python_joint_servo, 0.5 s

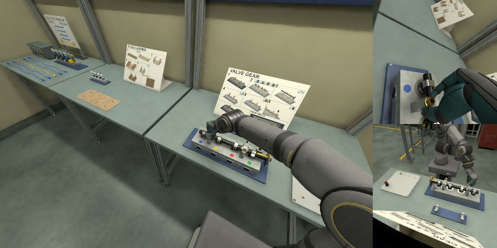R joints 18 18 62 106 -24 31 9, 424 300 104, -1 -2 -100, 71 70 -2, 10, tips 12 23 104, 13 54 104, 6 37 56. Torso joints 452. Base. Camera 9 199 596, 62 34 -71, 49 -87 0
arm.servo_j([0.310, 0.312, 1.078, 1.843, -0.414, 0.547, 0.165])
arm.gripper.move(0.010)
arm.move_thumb(0.012, 0.023, 0.104)
arm.move_index(0.013, 0.054, 0.104)
arm.move_middle(0.006, 0.037, 0.056)
torso.move(0.452)
base.move(0.000, 0.000, 0.000)

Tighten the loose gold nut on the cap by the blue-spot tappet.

arm.servo_j([0.277, 1.003, 1.384, 1.299, -0.398, 1.263, -1.140])
arm.gripper.move(0.009)
arm.move_thumb(0.012, 0.025, 0.104)
arm.move_index(0.013, 0.053, 0.105)
arm.move_middle(0.005, 0.036, 0.062)
